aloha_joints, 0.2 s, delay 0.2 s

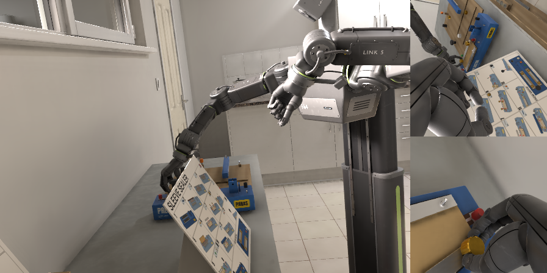R joints 68 60 -95 91 44 -41 58, 571 -324 85, 0 1 -100, 100 -5 0, 17, tips 12 24 104, 19 53 105, 5 54 105, -8 36 47, -18 35 43. L joints 123 76 -111 113 122 -64 -92, 471 268 367, 57 -2 -82, 34 92 21, 0, tips 15 -31 91, 16 -48 92, 6 -37 62, -8 -34 56, -18 -33 50. Torso joints 792. Base. Camera 1009 1031 535, -40 -90 -18, -90 42 -13
[2.152, 1.330, -1.944, 1.967, 2.126, -1.119, -1.612, 0.00, 0.015, -0.031, 0.091, 0.016, -0.048, 0.092, 0.006, -0.037, 0.062, -0.008, -0.034, 0.056, -0.018, -0.033, 0.050, 1.194, 1.040, -1.662, 1.592, 0.767, -0.709, 1.020, 0.21, 0.012, 0.024, 0.104, 0.019, 0.053, 0.105, 0.005, 0.054, 0.105, -0.008, 0.036, 0.047, -0.018, 0.035, 0.043, 0.792, 0.000, 0.000, 0.000]

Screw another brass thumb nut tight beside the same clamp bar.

[2.152, 1.330, -1.944, 1.967, 2.126, -1.119, -1.612, 0.00, 0.015, -0.031, 0.091, 0.016, -0.048, 0.092, 0.006, -0.037, 0.063, -0.009, -0.034, 0.056, -0.018, -0.033, 0.050, 1.153, 0.911, -1.587, 1.588, 0.606, -1.195, 1.641, 0.03, 0.014, 0.039, 0.099, 0.018, 0.044, 0.102, 0.005, 0.047, 0.102, -0.008, 0.035, 0.047, -0.018, 0.035, 0.043, 0.792, 0.000, 0.000, 0.000]
